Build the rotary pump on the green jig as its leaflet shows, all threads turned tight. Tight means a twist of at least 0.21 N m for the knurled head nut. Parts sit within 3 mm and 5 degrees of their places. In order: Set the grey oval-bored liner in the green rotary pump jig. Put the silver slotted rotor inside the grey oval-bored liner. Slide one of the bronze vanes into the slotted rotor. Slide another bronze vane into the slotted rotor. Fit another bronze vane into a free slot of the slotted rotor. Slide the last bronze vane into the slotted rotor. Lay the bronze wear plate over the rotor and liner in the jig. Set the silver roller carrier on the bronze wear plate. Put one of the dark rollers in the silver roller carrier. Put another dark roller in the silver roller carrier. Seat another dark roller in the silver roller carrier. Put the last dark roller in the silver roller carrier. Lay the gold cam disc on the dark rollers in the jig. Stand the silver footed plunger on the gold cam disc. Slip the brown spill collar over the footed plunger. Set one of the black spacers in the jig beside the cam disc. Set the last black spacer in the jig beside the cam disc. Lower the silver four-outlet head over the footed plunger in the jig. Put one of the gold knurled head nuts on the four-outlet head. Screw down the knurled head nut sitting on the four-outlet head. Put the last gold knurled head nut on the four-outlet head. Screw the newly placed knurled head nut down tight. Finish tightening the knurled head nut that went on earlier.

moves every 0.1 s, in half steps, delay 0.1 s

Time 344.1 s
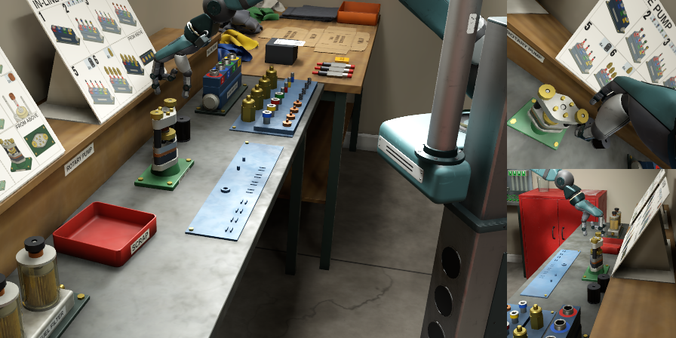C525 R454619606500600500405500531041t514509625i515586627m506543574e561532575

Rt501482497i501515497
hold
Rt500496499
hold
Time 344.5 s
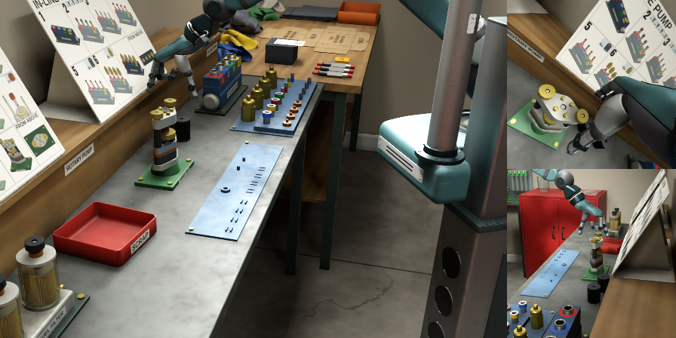C525 R454619606500600500405500531071t515488623i515605624m506543574e561532575

hold
R500502500508488500500t500508501i500496501
R500504500516478499500t500516501i500489502
R500504500521474500500t500516497i500488501
R499504498523472500500t500513492i500487495
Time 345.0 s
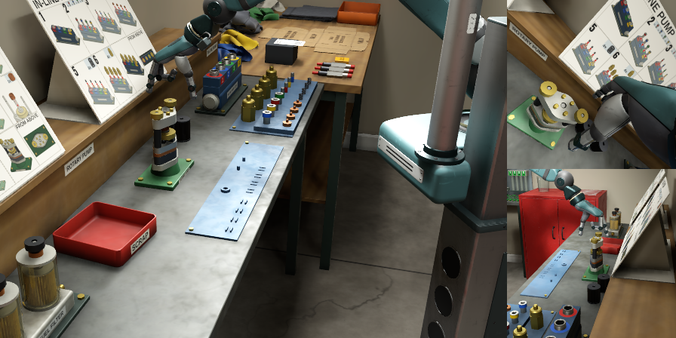C525 R454619606500600506403498524061t516496624i516600625m506543574e561532575

R499504498523472500500t500513483i499489490
R499506498523474500500t500510486i500487483
R498506501523474500500t500510491i501489487
R500504500523474500500t500504497i501495493
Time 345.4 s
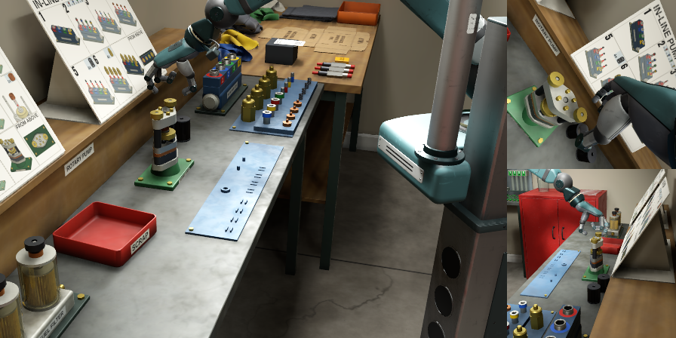C525 R454620606497598522400496503033t516514610i515581615m506543574e561531574

R500506500522476498500t501504499i501498498
R500506500523476500500t500500499i500498499
R500506500523476500500t500502499i500496499m500500498
R499504498523476500500t500499500i500499500m499500500
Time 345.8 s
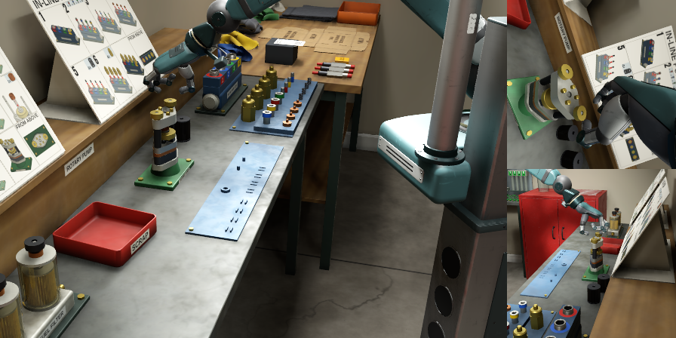C525 R454621607492593537401497484025t516520606i516575607m506543574e561531573

R499502498515486500500t500503500i500497500m500500499
Rt500500501i500499500m500500501
Rt500503499i500496499m500500499
R502500499499500498500t500499500i500501501m500500501
